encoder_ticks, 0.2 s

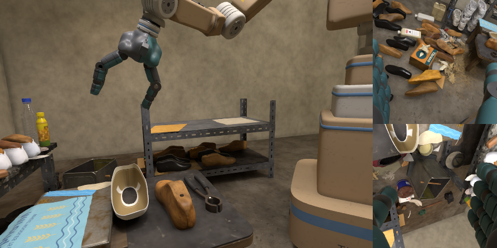R joints 25 45 68 16 -80 36, 549 -675 316, 13 -47 -87, 71 -57 41, 121, tips 0 -75 180, 43 72 183, 14 72 183, -14 72 183, -43 72 183. L joints -15 41 101 106 -38 32, 456 321 325, 68 -60 -42, -51 -80 32, 156, tips 0 97 180, 43 -93 183, 14 -93 183, -14 -93 183, -43 -93 183. Torso joints 318. Camera 983 -191 316, -84 -52 -16, -52 85 -4
2329,2564,2820,2234,1138,2459,121,0,-75,180,43,72,183,14,72,183,-14,72,183,-43,72,183,1875,2516,3193,3254,1610,2409,156,0,97,180,43,-93,183,14,-93,183,-14,-93,183,-43,-93,183,318

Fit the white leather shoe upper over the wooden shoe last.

2326,2572,2834,2243,1135,2465,121,0,-75,180,43,72,183,14,72,183,-14,72,183,-43,72,183,1873,2523,3203,3262,1618,2407,156,0,97,180,43,-93,183,14,-93,183,-14,-93,183,-43,-93,183,299
